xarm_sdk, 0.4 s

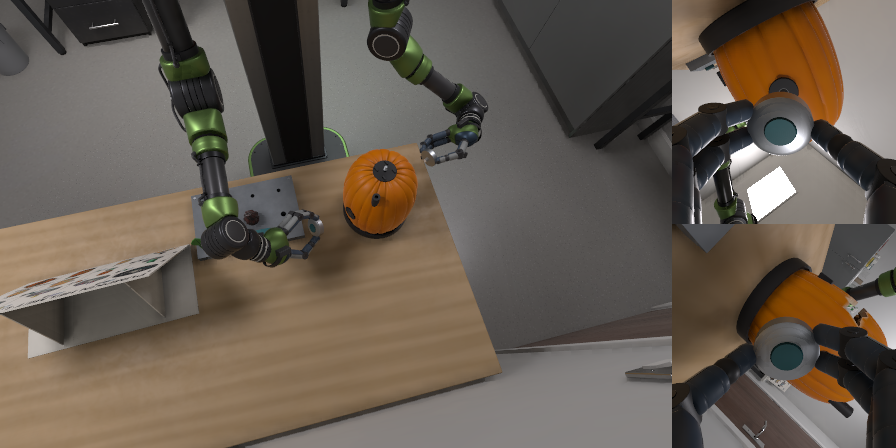R 522 -25 103, -37 84 -41, -72 3 69, 41, tips 0 -28 144, 12 29 146, -12 29 146. L 390 337 103, 41 -91 0, 79 35 50, 41, tips 0 28 145, 12 -30 146, -12 -30 146. Base. Camera 840 -45 959, -35 9 -93, 23 97 1
right.set_servo_cartesian([522.5, -24.8, 102.8, 120.8, 36.4, -136.9])
right.set_gripper_position(274)
right.move_thumb(0.0, -28.5, 144.4)
right.move_index(11.5, 29.1, 146.2)
right.move_middle(-11.5, 29.4, 146.2)
left.set_servo_cartesian([390.4, 337.1, 102.8, 90.1, 60.0, 24.1])
left.set_gripper_position(275)
left.move_thumb(0.0, 27.9, 144.5)
left.move_index(11.5, -30.3, 146.0)
left.move_middle(-11.5, -29.8, 146.4)
base.move(0.0, 0.0, 0.0)

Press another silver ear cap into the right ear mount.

right.set_servo_cartesian([541.1, -9.3, 98.4, 94.9, 43.9, -152.3])
right.set_gripper_position(174)
right.move_thumb(0.0, -3.3, 136.2)
right.move_index(11.5, 7.2, 140.2)
right.move_middle(-11.5, 8.1, 140.1)
left.set_servo_cartesian([390.3, 337.0, 103.0, 90.1, 60.0, 24.1])
left.set_gripper_position(174)
left.move_thumb(0.0, 4.4, 137.1)
left.move_index(11.5, -12.2, 141.6)
left.move_middle(-11.5, -6.7, 139.9)
base.move(-0.1, -0.2, 0.0)
